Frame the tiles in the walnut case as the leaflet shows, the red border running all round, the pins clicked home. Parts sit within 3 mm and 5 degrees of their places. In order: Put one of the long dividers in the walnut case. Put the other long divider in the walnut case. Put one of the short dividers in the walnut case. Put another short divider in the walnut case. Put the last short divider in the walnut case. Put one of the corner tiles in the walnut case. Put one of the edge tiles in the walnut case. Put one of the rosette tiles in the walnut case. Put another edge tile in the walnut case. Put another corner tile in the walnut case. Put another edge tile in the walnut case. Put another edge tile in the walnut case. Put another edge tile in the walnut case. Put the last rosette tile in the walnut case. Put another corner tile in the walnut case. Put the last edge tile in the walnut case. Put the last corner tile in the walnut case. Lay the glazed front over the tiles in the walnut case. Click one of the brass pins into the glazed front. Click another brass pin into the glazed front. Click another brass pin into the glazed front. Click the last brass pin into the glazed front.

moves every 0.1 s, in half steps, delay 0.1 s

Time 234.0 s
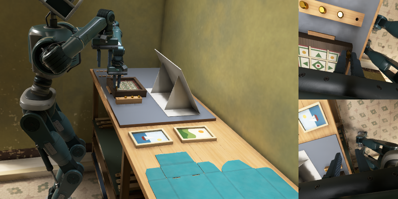C523 R459606585500600501404500472034e423586528 L467665674500600500405500470012e450592745

L500510500
L500506500
hold
hold
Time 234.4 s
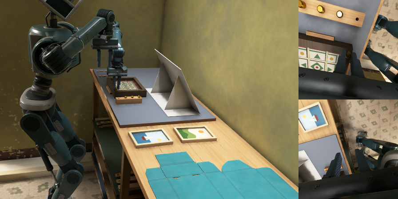C523 R459606585500600501404500472034e423586528 L467667673500600500405500470012e450592744

L502502501500500500510
L502502501500500500507
hold
hold
L498494499
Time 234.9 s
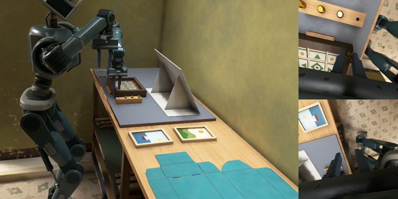C523 R459606585500600501404500472034e423586528 L467667674500600500405500470019e450593744

L499482497498500499500
L501476498
L500484500
hold
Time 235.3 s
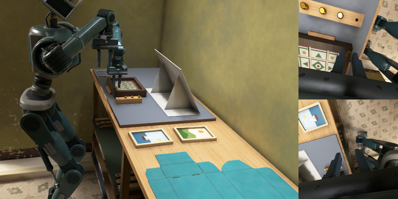C523 R459606585500600501404500472034e423586528 L467663673500600499405500469019e450591745

hold
L500500500500500500480
hold
hold
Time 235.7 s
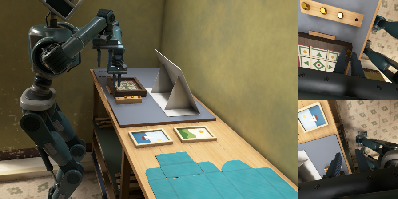C523 R459606585500600501404500472034e423586528 L467663673500600499405500470005e450591745

hold
hold
L500508500
L502516501
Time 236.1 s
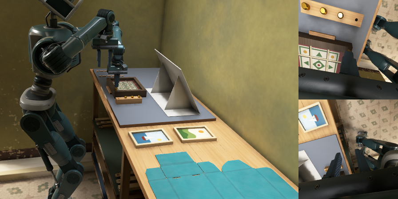C523 R459606585500600501404500472034e423586528 L467663673500600499405500470000e450591745

L502520501
L500524500
L500530500
L502536501
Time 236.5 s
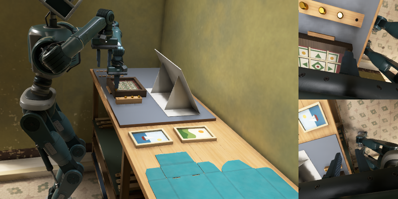C523 R459605585500600501404500472034e423586528 L467666673500600499405500470000e450593745

L502526501
hold
L502520501
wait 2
L502510501
L503496499
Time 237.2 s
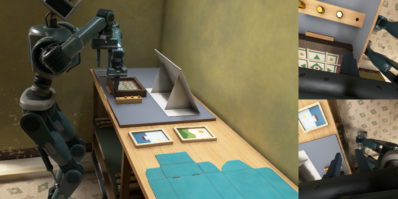C523 R459606585500600501404500472034e423586528 L467667673500600499405500470000e450593745

L518484482
L538476459
L554484442
L562496432
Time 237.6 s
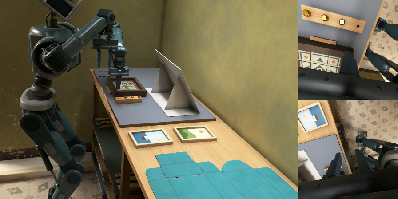C523 R459605585500600501404500472034e423586528 L472664668500600499405500469000e453593737

L550502445
L531502465
L518502483
L507502494
